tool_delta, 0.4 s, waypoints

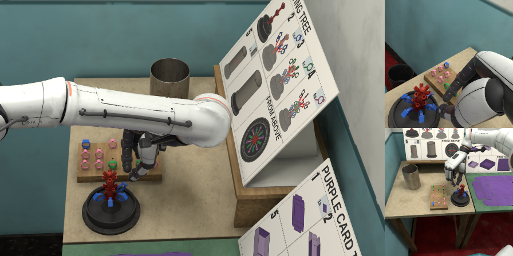R -72 1053 956, -26 96 -10, -49 -4 87, 0, tips 22 52 175, 23 79 177, 9 62 103, -14 58 92, -30 56 83. Base. Camera 1157, 4 69 72, 100 -6 0

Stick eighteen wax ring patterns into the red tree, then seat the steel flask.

R514604499494459530502t500497501i500505502m500500503r500499502l500499502 B500500500
